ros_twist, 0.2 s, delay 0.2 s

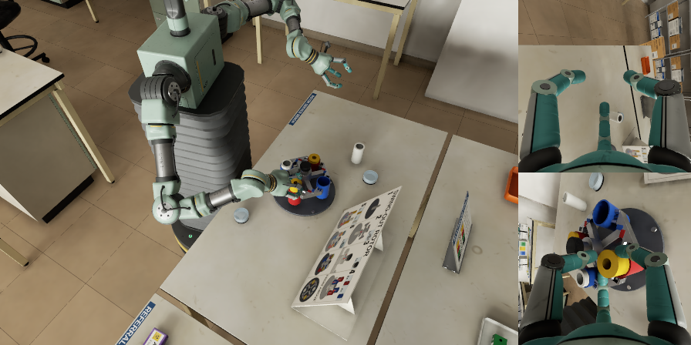R 486 -195 138, 44 65 -62, -35 -52 -78, 35, tips 0 -21 143, 26 11 146, -26 11 145. L 545 338 230, 80 18 -58, 56 13 82, 64, tips 0 40 147, 35 -20 147, -34 -20 147. Base. Camera 644 -963 1159, -23 59 -78, 95 31 -4

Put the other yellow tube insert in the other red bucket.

right_twist: {linear: {x: 0.000, y: 0.007, z: 0.004}, angular: {x: 0.00, y: 0.00, z: 0.00}}
right_gripper: {position: 0.066}
right_thumb: {thumb_x: 0.000, thumb_y: 0.000, thumb_z: 0.000}
right_index: {index_x: 0.008, index_y: 0.007, index_z: 0.002}
right_middle: {middle_x: -0.015, middle_y: 0.014, middle_z: 0.003}
left_twist: {linear: {x: 0.000, y: 0.000, z: 0.000}, angular: {x: 0.00, y: 0.00, z: 0.00}}
left_gripper: {position: 0.064}
left_thumb: {thumb_x: 0.000, thumb_y: 0.000, thumb_z: 0.000}
left_index: {index_x: 0.000, index_y: 0.000, index_z: 0.000}
left_middle: {middle_x: 0.000, middle_y: 0.000, middle_z: 0.000}
cmd_vel: {linear: {x: 0.000, y: 0.000}, angular: {z: 0.00}}
